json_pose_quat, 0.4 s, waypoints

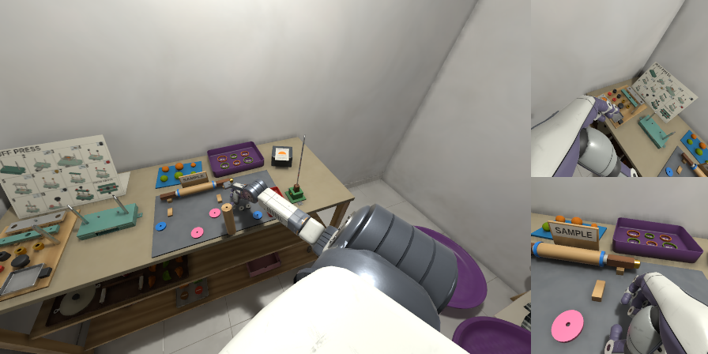R 603 -390 48, 31 37 -87, 77 -64 0, 19, tips 16 23 106, 17 71 108, 6 44 74, -10 40 66, -21 39 60. L 541 297 466, 39 -71 -58, -79 -58 18, 96, tips 15 12 123, 21 -106 124, 4 -106 125, -13 -107 122, -28 -104 102. Base. Head -49 42. Camera 106 -62 724, 49 -56 -67, -75 -66 0
{"right": {"position": [0.603, -0.390, 0.048], "rotation": [0.105, -0.876, -0.411, -0.229], "gripper": 0.019, "thumb": [0.016, 0.023, 0.106], "index": [0.017, 0.071, 0.108], "middle": [0.006, 0.044, 0.074], "ring": [-0.010, 0.040, 0.066], "little": [-0.021, 0.039, 0.060]}, "left": {"position": [0.541, 0.297, 0.466], "rotation": [0.276, 0.811, -0.363, 0.366], "gripper": 0.096, "thumb": [0.015, 0.012, 0.123], "index": [0.021, -0.106, 0.124], "middle": [0.004, -0.106, 0.125], "ring": [-0.013, -0.107, 0.122], "little": [-0.028, -0.104, 0.102]}, "base": [0.000, 0.000, 0.000], "head": [-0.851, 0.740]}

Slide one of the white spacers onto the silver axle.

{"right": {"position": [0.554, -0.419, 0.048], "rotation": [0.087, -0.886, -0.415, -0.187], "gripper": 0.020, "index": [0.016, 0.071, 0.108], "little": [-0.021, 0.039, 0.059]}, "left": {"position": [0.540, 0.297, 0.466]}}
